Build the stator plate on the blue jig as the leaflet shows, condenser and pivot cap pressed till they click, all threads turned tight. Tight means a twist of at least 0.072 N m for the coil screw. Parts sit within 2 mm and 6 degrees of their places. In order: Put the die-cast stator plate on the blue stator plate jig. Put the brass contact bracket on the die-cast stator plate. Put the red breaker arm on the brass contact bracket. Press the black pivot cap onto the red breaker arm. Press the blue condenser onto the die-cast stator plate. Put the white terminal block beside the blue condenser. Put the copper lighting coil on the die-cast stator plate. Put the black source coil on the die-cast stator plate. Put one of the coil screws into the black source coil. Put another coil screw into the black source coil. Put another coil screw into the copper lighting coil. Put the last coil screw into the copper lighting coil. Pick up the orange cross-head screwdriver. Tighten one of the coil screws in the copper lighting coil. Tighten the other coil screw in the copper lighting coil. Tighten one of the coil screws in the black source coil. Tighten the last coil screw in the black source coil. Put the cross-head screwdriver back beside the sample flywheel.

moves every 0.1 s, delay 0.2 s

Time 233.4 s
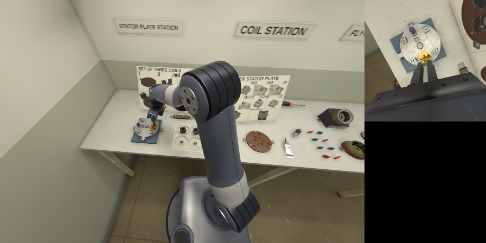C553 R447645362469595506516499599013e510543300 E506553

R474513504499494504500
R485514502500497503500
R495510501
R500507500
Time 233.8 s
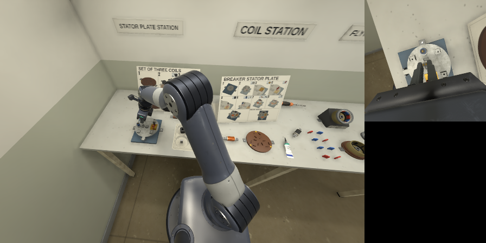C553 R437650363464593502508500600013e503551306 E506553

hold
R501500500
hold
hold
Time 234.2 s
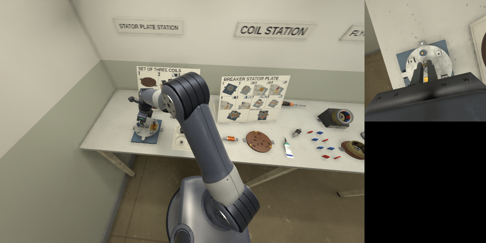C553 R437652364464593503508500600013e502552306 E506553

hold
hold
R502499499
R503499499
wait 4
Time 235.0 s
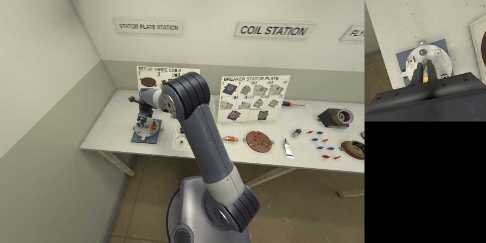C553 R438652364464593503508500600013e502551306 E506553

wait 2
R500503499
R500507499
R499509498
R499509498
R500506499500501500500
R500503499
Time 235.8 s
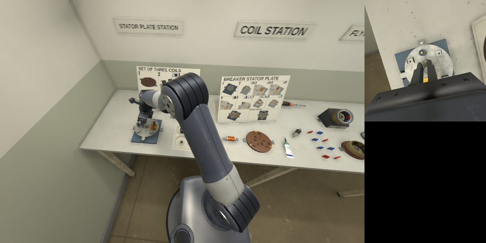C553 R437655363464593503508500600013e501553307 E506553

R499502499
R499503499
R500503500
R501502500
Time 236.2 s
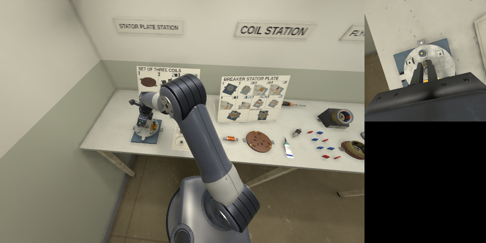C553 R436657363464593503509500600013e500554308 E506553

R501502499
R501503499
R501503499
R501502499
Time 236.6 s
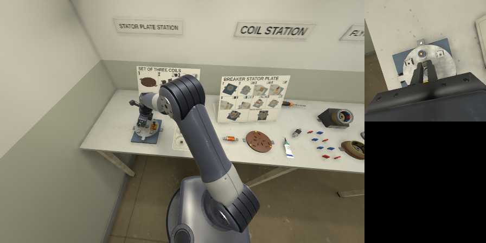C553 R436659363464593503509500600013e500555308 E506553

hold
hold
R501501499500500500510
R501501499500500500508
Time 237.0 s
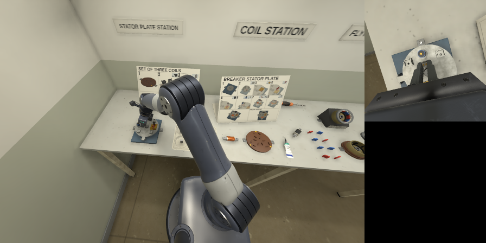C553 R436659363464593503509500600013e500555309 E506553

R501501500
hold
hold
hold
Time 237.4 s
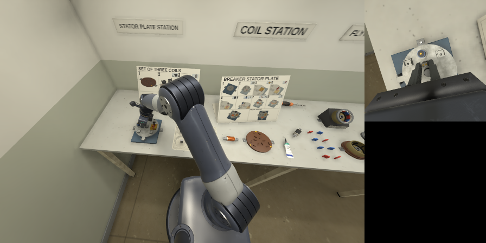C553 R436660363464593503509500600021e500555309 E506553

R501495499
R501491499
R503484499
R507478499501500499500
R519475497503500497500
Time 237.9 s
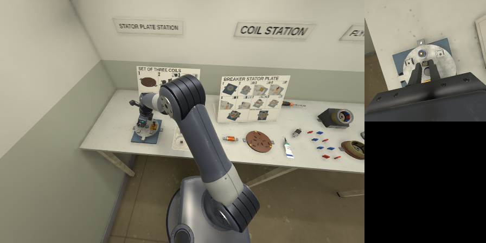C553 R437657363464593503509500600021e501553307 E506553

R532476496505501496523
R546481494508502494500
R557487493509502492500
R563490492510502492500
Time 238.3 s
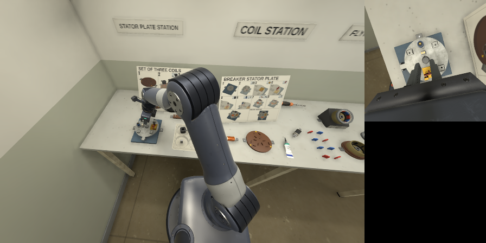C553 R450647362469595511510492599034e509544300 E506553

R565492492510502492500
R565494491508501492500
R566495490506501492500
R566497490504501493500
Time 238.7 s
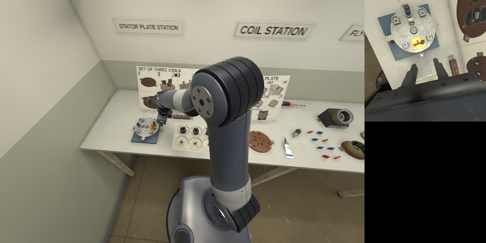C553 R477644359481595524511477597044e522534289 E506553

R565499490502501494500
R565500490501501494500
R565500490500501494500
R566500489500501494500
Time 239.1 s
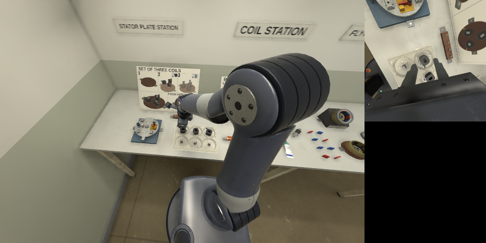C553 R504643355489595529510472596044e532529281 E506553

R565500489499501494500
R564502489496501492500
R565504489493502490500
R565506488490502488500
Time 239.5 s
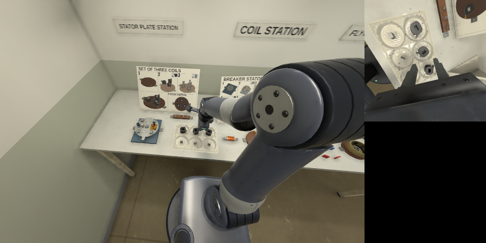C553 R532644350498596527509474596044e539528275 E506553

R565508487487502486500
R562509487486502486500
R560510488487502486500
R549512490489502488500
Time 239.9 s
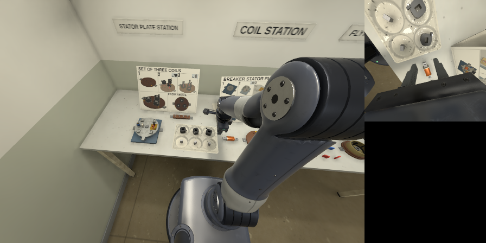C553 R559647345516598510508489599044e544529280 E506553

R536515492492501491500
R520517496495500495500
R509518498498500497500
R502513500
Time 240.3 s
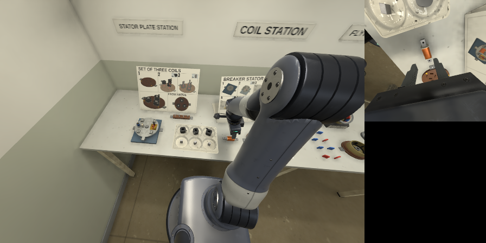C553 R575653341528596498509500600044e548532290 E506553

R500508500
hold
hold
R501500499
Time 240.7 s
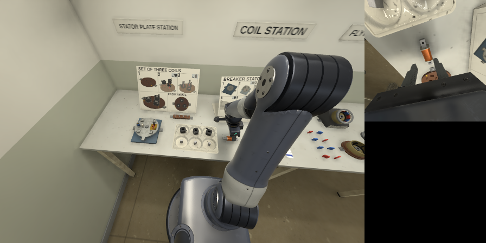C553 R575657341530595497509500600044e548534293 E506553

hold
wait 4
R500501501
R500503502
R500507504500499500500
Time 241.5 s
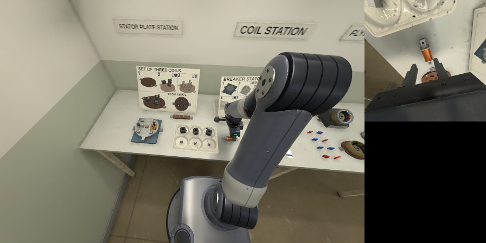C553 R576657341530595497509500600044e548534294 E506553

R501511505
R501514504500499500500
R500515501
R500514500
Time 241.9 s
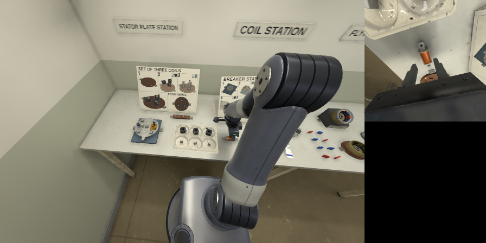C553 R576661343530595498508500600044e549536299 E506553

R500512500
R500508500
R500505499
hold
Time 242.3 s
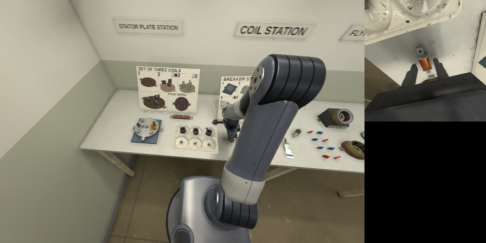C553 R576667344530595498507500600044e550539303 E506553

hold
R501500500500500500460
R500500500500500500460
R500499499500500500460
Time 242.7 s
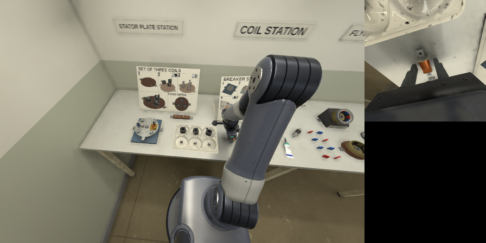C553 R576668344530595498507500600039e550539304 E506553

R500499499
hold
hold
hold
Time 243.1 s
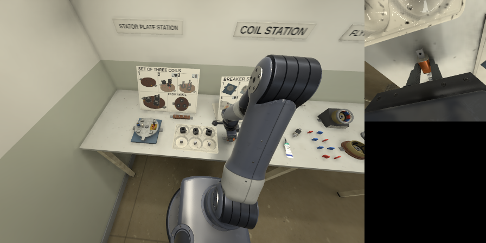C553 R576668344530595498507500600026e550539303 E506553

hold
R500497499
R500492499
R500484499
R500475500
R500467500
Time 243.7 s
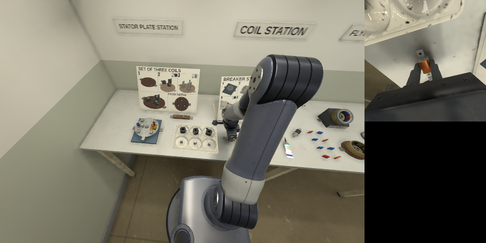C553 R576666343530595497507500600026e550538300 E506553

R497462500502502501500
R488465501505508503500
R478472502509515505500
R465480504514524509500
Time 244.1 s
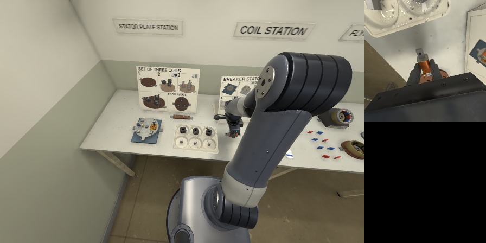C553 R573650344528596500513497599026e547532288 E506553

R453486505517531513500
R446490506518536516500
R443492507517538519500
R443493506514538520500
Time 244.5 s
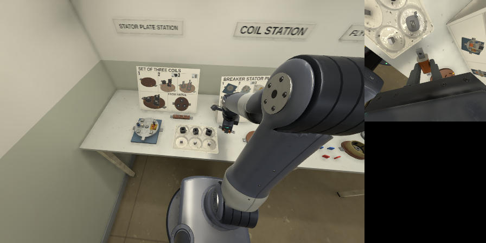C553 R558644346516598511548482586026e542528277 E506553

R442494506511539520500
R440496505507538519500
R439498504503537519500
R437499504500539519500
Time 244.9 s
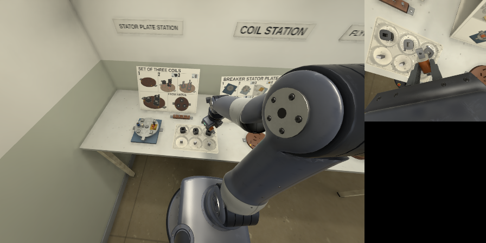C553 R533641349500596526590489542026e539527272 E506553

R437500504497538517500
R436500504495538517500
R437501503494537517500
R437502503492538516500
